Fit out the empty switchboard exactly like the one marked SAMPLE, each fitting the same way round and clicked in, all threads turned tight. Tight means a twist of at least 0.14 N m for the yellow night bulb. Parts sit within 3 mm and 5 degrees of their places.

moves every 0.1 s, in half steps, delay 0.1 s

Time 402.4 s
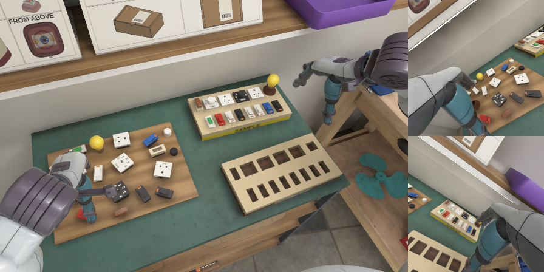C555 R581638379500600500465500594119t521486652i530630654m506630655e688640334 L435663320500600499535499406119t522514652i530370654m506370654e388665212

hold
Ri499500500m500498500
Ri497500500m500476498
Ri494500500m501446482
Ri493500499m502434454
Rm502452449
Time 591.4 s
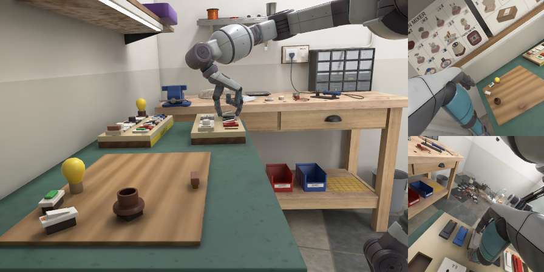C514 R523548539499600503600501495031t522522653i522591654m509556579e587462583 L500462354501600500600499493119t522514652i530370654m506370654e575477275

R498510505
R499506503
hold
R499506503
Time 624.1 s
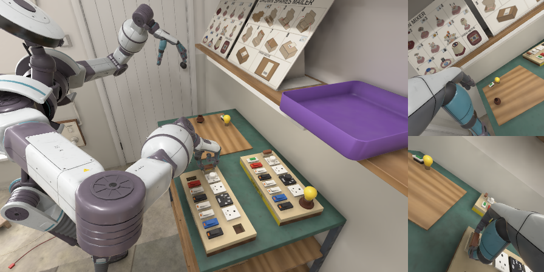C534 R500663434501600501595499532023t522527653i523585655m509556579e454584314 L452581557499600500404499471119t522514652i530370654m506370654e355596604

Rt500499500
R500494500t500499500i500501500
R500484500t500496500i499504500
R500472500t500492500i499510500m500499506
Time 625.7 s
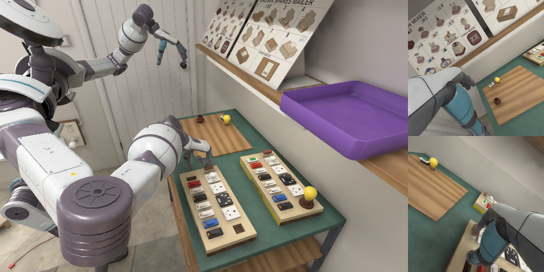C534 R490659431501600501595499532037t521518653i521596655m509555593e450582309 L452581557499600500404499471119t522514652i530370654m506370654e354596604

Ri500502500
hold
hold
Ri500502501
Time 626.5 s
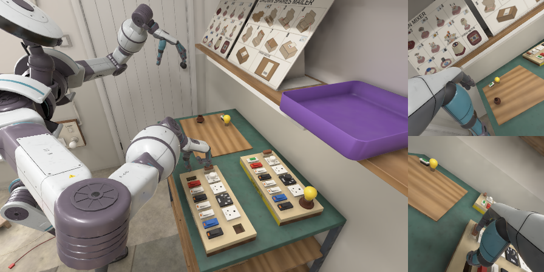C534 R489660431503600501595497532040t521516653i521598654m509555593e450583309 L452581557499600500404499471119t522514652i530370654m506370654e354596604

R504482510i500514500
R501466534500494504500i500502500e521480525
R498462562500488502500i499496500e537480543
R500474594500482500500i500494500e554486569
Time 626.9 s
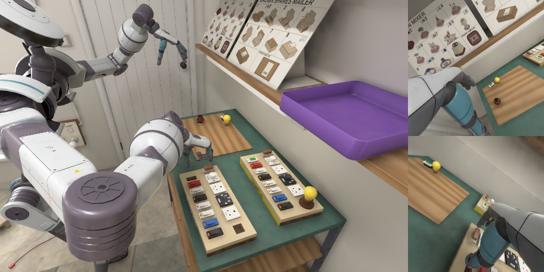C534 R490656434500600501594500534053t521510653i522612655m509555593e452581311 L452581557499600500404499471119t522514652i530370654m506370654e355596604

R501488618500476500500e564494592
R501498632500474500500e565498606
R501502636500474500500e561500614
R499500636500474500500e555502617
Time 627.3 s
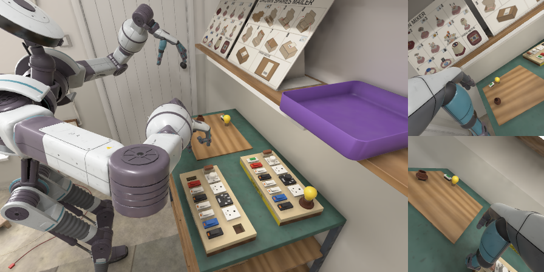C534 R490652461500600500586500551051t521510653i522607655m509555593e465579330 L452581557499600500404499471119t522514652i530370654m506370654e355596604

R499498636502472498500e545502613
R499500636502472498500e537504613
R501498636502474498500e531502613
R499502634502474500500e525504615
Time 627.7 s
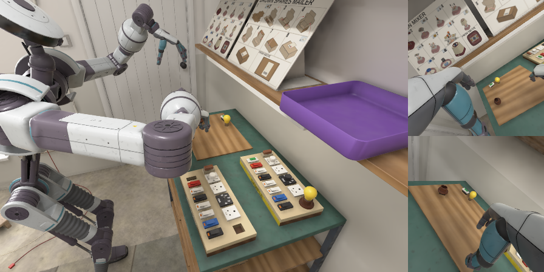C534 R489652490500600499574500567051t521510653i522607655m509555593e475579355 L452580557499600500404499471119t522514652i530370654m506370654e355595604

R501502634502474500500e519504613
R501500636504474500500e511504614
R501500636504472498500e505506616
R501498636504472498500e499506616
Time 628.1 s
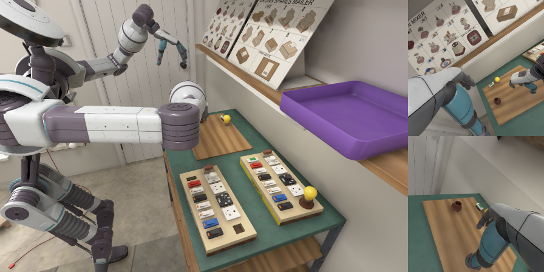C534 R489653515500600499562501578051t521510653i522607655m509555593e479579381 L452581557499600500404499471119t522514652i530370654m506370654e355596604

R499504634502474500500e493512618
R501506632502474498500e485516618
R501512626504476498500e479520612
R501520602504480498500e480524594
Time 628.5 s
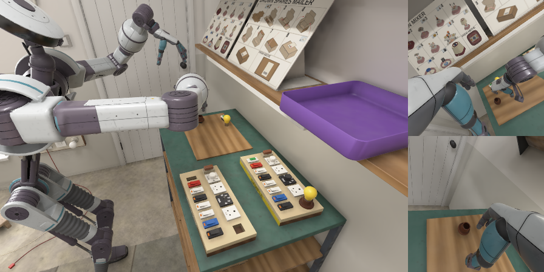C534 R489653548500600499543500590051t521510653i522607655m509555593e478581408 L452580557499600500404499471119t522514652i530370654m506370654e355596604

R502526574502486498500e480528570
R503522542502492498500e487524538
R502514516504496500500e494514514
R502512500
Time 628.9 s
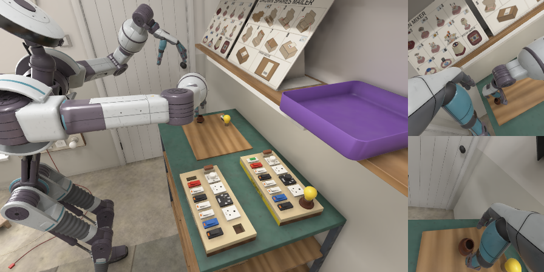C534 R489657562500600500534500594051t521510653i522607655m509555593e473585424 L452580557499600500404499471119t522514652i530370654m506370654e355596604

R504504498
hold
hold
hold
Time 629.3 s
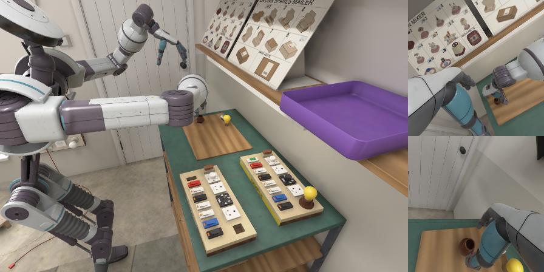C534 R489658562500600501534499594051t521510653i522607655m509555593e473586424 L452581557499600500404499471119t522514652i530370654m506370654e354596604

hold
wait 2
R500522498t500503500i500498500
R498540496t500507500i500494500
R498546494498500500500t500510500i500491500
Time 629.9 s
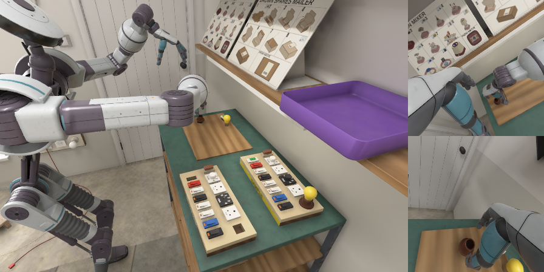C534 R490659562500600502534498594051t521510653i522607655m509555593e473587424 L452580557499600500404499471119t522514652i530370654m506370654e354595604

R500532496t500511500i500489500
R500522500t500510500i500489500
R498512500t500509500i500489500
Rt500509500i501489500
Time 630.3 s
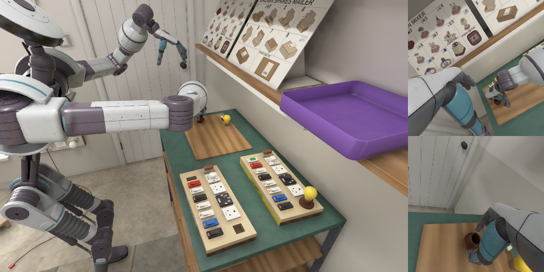C534 R489668561500600500534499594032t521522653i522594655m509555593e472592424 L452581557499600500404499471119t522514652i530370654m506370654e354596604

R500500500t500509500i501494500
Rt501508500i501494500
Rt500503500i500496500
Rt501507498i502488497m500499499
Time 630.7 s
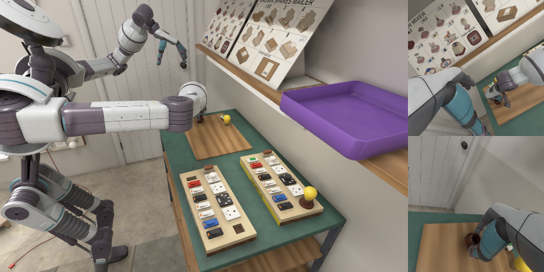C534 R489668561500600501534499594018t521532653i523585655m509555593e472592424 L452581557499600500404499471119t522514652i530370654m506370654e354596604

Rt502518494i504478493m500499496
Rt502525492i504474491
R500498500t503527492m500500496
R500486496t503528491i504474491m500500496e504486496
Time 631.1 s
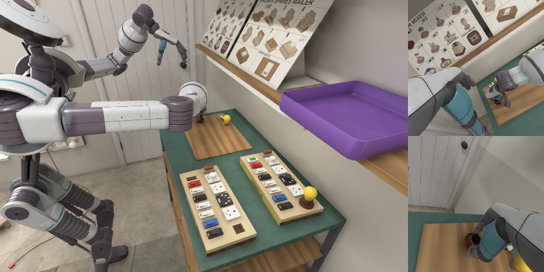C534 R489668561500600501534499594015t521532653i524581654m509554590e472592424 L452581557499600500404499471119t522514652i530370654m506370654e354596604

R502472490i505473491m500500496e508478488
R507452468500498500500m500500496e515468464
R509436442500494500500e520462436
R518424408500490500500t503526492i503473490m500500496e524458405
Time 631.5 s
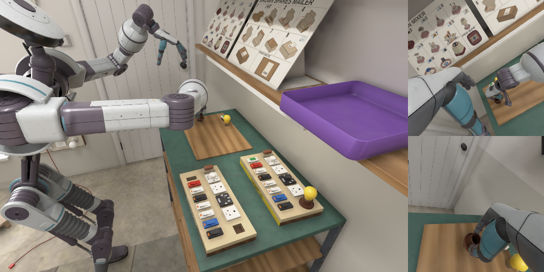C534 R490663558501600500533499594014t521533652i525582655m509554585e474588421 L452581557499600499404499471119t522514652i530370654m506370654e355596604

R521432382500488502500t503524493i503474491m500500496e525462383
R523452369500488502500t503523493i503476492e519474370
R523470367498488502500t503522493i503477492m500501498e509486370
R525486367498486504500t502521494i502477493e501496374
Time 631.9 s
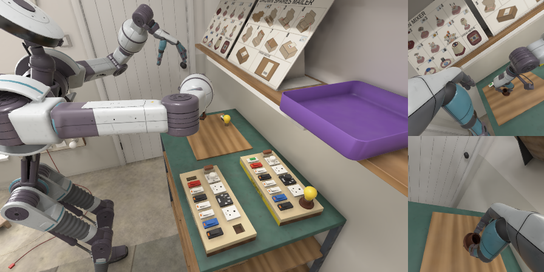C534 R494649535502600502526498597014t522533653i524582655m509554580e479580397 L452581557499600499404499471119t522514652i530370654m506370654e355596604

R523496367498486504500i502478493m500501499e493504374
R523502367498486502500t502523494i503477493m500501499e487508378
R525500367498486502500e481506381
R525502365498488502500e475508383
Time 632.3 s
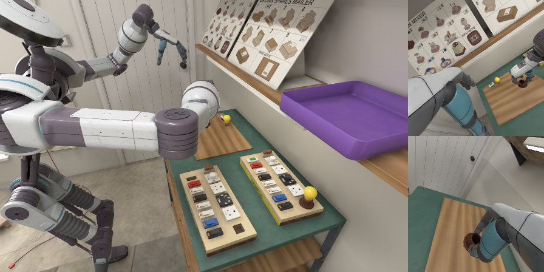C534 R498647507501600501516498599015t522533653i523582654m509556579e478580370 L452581557500600499404499471119t522514652i530370654m506370654e354596604

R523500365498488502500e469508387
R523500367498486502500t502521494i503478493e465508393
R523502367498486504500e461510399
R523504365498486504500t502520495i503480494e456510403
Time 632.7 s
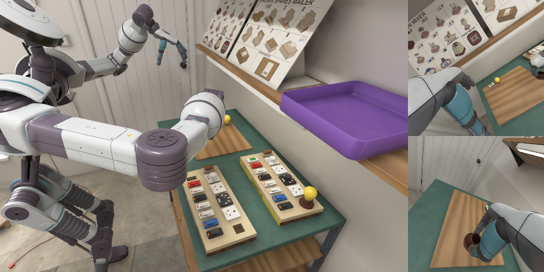C534 R503647482502600501508499600015t522533653i523582655m509556578e472582345 L452581557499600499404499471119t522514652i530370654m506370654e355596604

R525500365498486502500e452508407
R523500365498488502500e450506413
R523500365498488502500e450506421
R523500367500486502500e450504427
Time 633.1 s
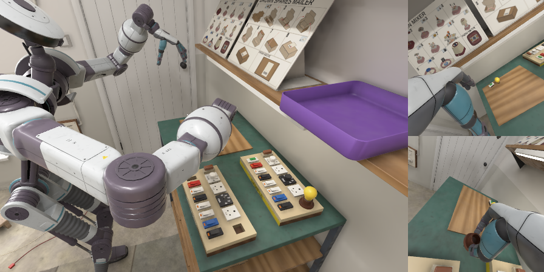C534 R508647450501600501497499600016t522533653i523582655m509556578e461584325 L452581557499600499404499471119t522514652i530370654m506370654e355596604

R525502367500486502500e452502435
R525502367498486502500e451500441
R525500365498488502500e453500447
R523500365498488502500e457498453
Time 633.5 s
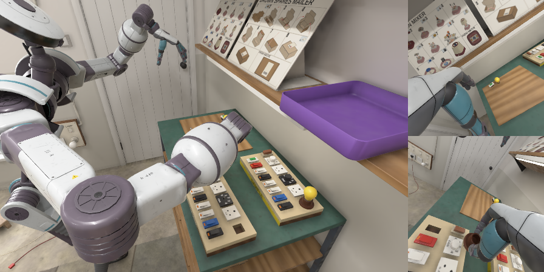C534 R513647422501600501488499599016t522533653i523582655m509556578e450584310 L452581557499600499404499471119t522514652i530370654m506370654e355596604

R523502365498486502500e461498459
R523502367498486500500e465496465
R525506367498488500500e469498471
R523518369498488502500e475500477
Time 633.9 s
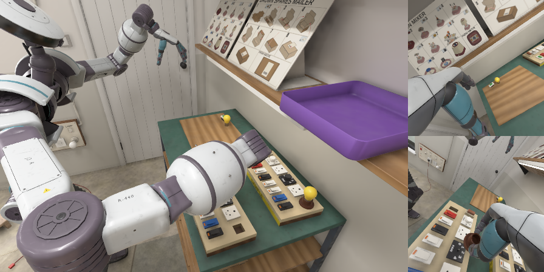C534 R518647393501600501478499598016t522533653i523582655m509556578e441584300 L452581557499600499404499471119t522514652i530370654m506370654e355596604

R521528374498488502500e484504486
R519536396498490502500e486508490
R514536424498492500500e494508496
R509532456
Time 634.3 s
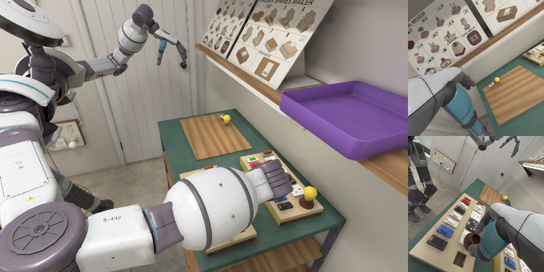C534 R523651368500600502470498595016t522533653i523582655m509556578e436585296 L452580557499600500404499471119t522514652i530370654m506370654e355596604

R505520480
R500512494
hold
R500502500498500500500
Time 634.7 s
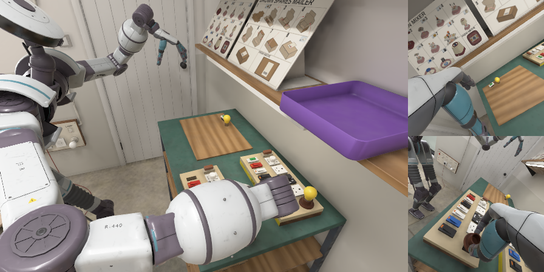C534 R524656362501600501468499595016t522533653i523582655m509556578e436586296 L452581557499600500404499471119t522514652i530370654m506370654e355596604

hold
hold
hold
R502500502494498504500
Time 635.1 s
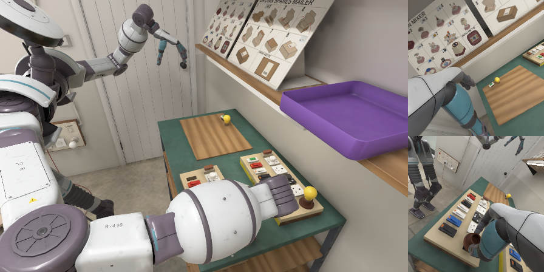C534 R524657362501600500468500595016t522533653i523582655m509556578e436586296 L452581557499600500404499471119t522514652i530370654m506370654e355596604

R508502504486498508500t501519495
R512506508478500511500
R512508510476500513500
R510506512480500511500
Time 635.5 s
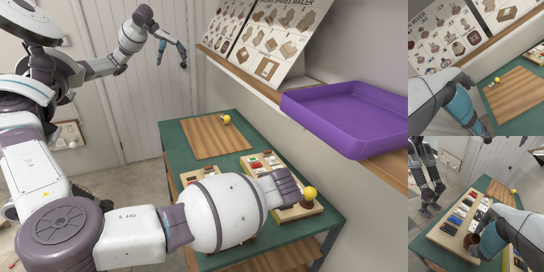C534 R525658362494599489468509594016t522533653i523582655m509556578e441586300 L452581557499600500404499471119t522514652i530370654m506370654e355596604

R506506510484500510500
R502508504
R502508504
R502506504
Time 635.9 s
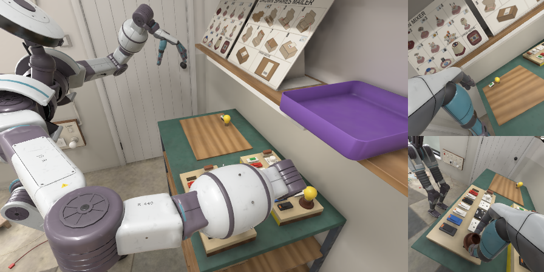C534 R526659363489597480467515593016t522533653i523582655m509556578e447586306 L452581557499600500404499471119t522514652i530370654m506370654e355596604

R504504508
R506502508
R502502504502500498500
R496504496512500492500
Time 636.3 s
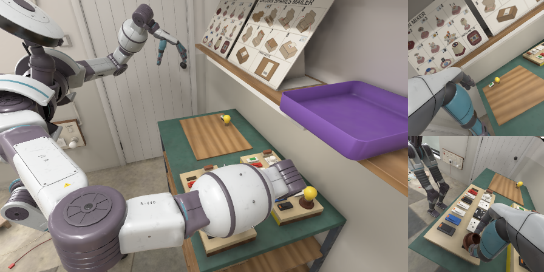C534 R527660365489597480467515593016t522533653i523582655m509556578e448587307 L452581557499600500404499471119t522514652i530370654m506370654e355596604

R492506488520500489500
R490508486522500487500
R492506488520500489500
R492508490518500490500
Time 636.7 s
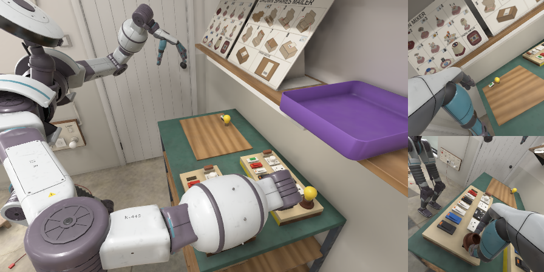C534 R526661363496600491468507594016t521533653i523581655m509556578e442588301 L452581557499600500404499471119t522514652i530370654m506370654e355596604

R496506492514500490500
R496506494508500494500
R496504494
hold
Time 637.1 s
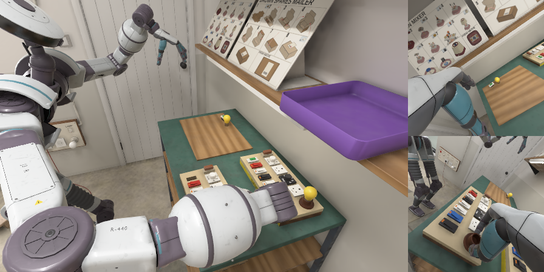C534 R525662362502600501467500595016t521533653i523581655m509556578e437589297 L452581557499600499404499471119t522514652i530370654m506370654e355596604

hold
hold
hold
R500512500e504496502
R500522500
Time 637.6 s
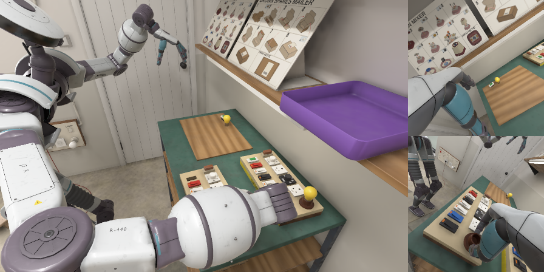C534 R525662362502600501468500595016t521533653i523582655m509556578e437589297 L452581557499600500404499471119t522514652i530370654m506370654e355596604

R500524498
R500530498t501520494
R500534498t502522494i504478493
R500536498t503524493i504476492
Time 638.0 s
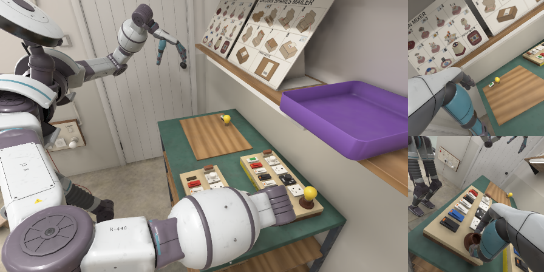C534 R525664362503600501468500595016t521533653i523581654m509556578e437589297 L451580557500600499404499471119t522514652i530370654m506370654e355596604

Rt503527492i504474491
Rt503528492
Ri505474491
hold
Rt502521495i503480494
R500534496t500507498i500493498
Rt499500500i499500500
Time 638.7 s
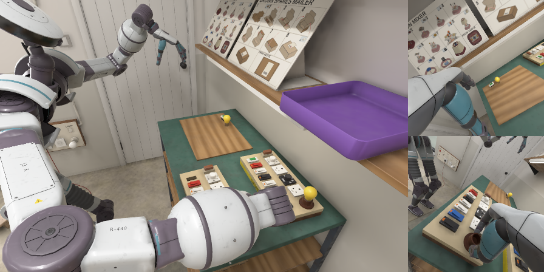C534 R525665362503600502468499595016t521532652i524580654m509556578e437589297 L451581557499600499404499471119t522514652i530370654m506370654e355596604

R502532496t500499500i500501500
R502528496i500502501
Rt501500500
R502520496t501498500i499503501
R502508496t501493501i498510501m500499504
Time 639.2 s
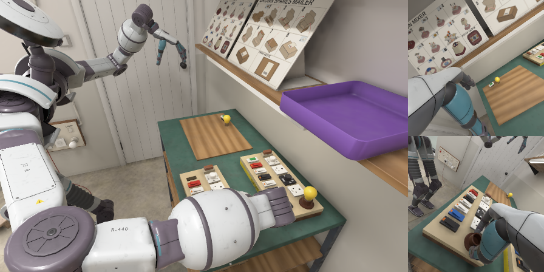C534 R525665362502600502468499595019t520529652i523581653m509556578e437589297 L451581557499600499404499471119t522514652i530370654m506370654e355596604

R502492496t502488501i498517501m500498508
R502464504498502500500t502484500i498523500m500498509
R502436518500506500500t500488500i499517500m500500509
R499428548500512500500t500490500i500512500e504476500
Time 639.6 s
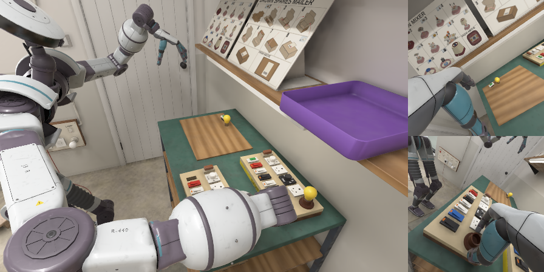C534 R525663362502600501468499595037t522518653i521597654m509554586e437588297 L453581557499600500404499471119t522514652i530370654m506370654e355596604

R500438578500518502500t499493500m499501504e512478508
R503458606502526502500t500496500e518490514
R507478624502532500500e522498519
R505494632502532500500m500500501e527500525
